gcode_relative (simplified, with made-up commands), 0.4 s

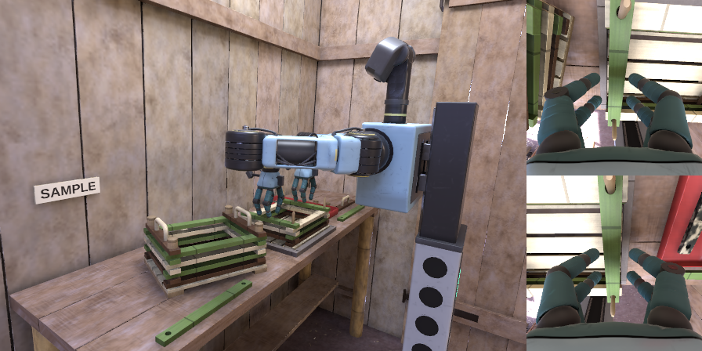R 389 -119 115, 0 0 -100, -1 -100 0, 38, tips 19 -27 131, 19 27 131, -19 26 131, -19 -27 131. L 392 128 118, 0 0 -100, 3 -100 1, 37, tips 19 27 131, 19 -26 131, -19 -26 131, -19 26 131. Base. Camera -173 1026 437, 54 -82 -19, -83 -56 4

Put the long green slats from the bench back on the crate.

T1 G91 G1 X-16.5 Y-45.0 Z21.2 A0.2 B-0.2 C-14.3 S38.0
T2 G91 G1 X-17.5 Y64.0 Z55.2 A0.1 B0.2 C14.7 S37.9
